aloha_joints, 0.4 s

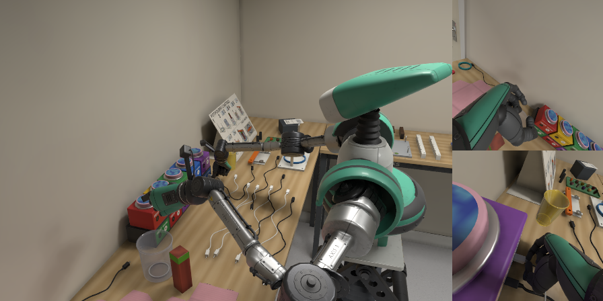R joints 64 24 -50 31 28 -70 111, 661 -402 27, 33 21 -92, -9 -96 -26, 0, tips 14 39 106, 19 55 109, 6 45 62, -10 42 56, -22 42 51. L joints 54 78 -41 121 58 -49 116, 543 241 359, 50 -73 -46, -76 -63 17, 15, tips 18 -26 107, 17 -68 107, 6 -43 74, -10 -40 67, -21 -39 60. Torso joints 345. Base. Camera 53 972 895, 33 -84 -43, -94 -35 -4
[0.948, 1.353, -0.721, 2.106, 1.017, -0.857, 2.017, 0.16, 0.018, -0.026, 0.107, 0.017, -0.068, 0.107, 0.006, -0.043, 0.074, -0.010, -0.040, 0.067, -0.021, -0.039, 0.060, 1.113, 0.423, -0.871, 0.547, 0.490, -1.228, 1.929, 0.00, 0.014, 0.039, 0.106, 0.019, 0.055, 0.109, 0.006, 0.045, 0.062, -0.010, 0.042, 0.056, -0.022, 0.042, 0.051, 0.345, 0.000, 0.000, 0.000]

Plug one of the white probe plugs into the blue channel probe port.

[0.945, 1.361, -0.720, 2.110, 1.020, -0.853, 2.018, 0.16, 0.018, -0.026, 0.107, 0.017, -0.068, 0.107, 0.006, -0.043, 0.074, -0.010, -0.040, 0.067, -0.021, -0.040, 0.059, 1.056, 0.492, -0.860, 0.700, 0.492, -1.273, 1.964, 0.00, 0.019, 0.045, 0.102, 0.020, 0.048, 0.104, 0.006, 0.044, 0.067, -0.010, 0.042, 0.059, -0.021, 0.040, 0.053, 0.345, 0.001, 0.000, 0.002]
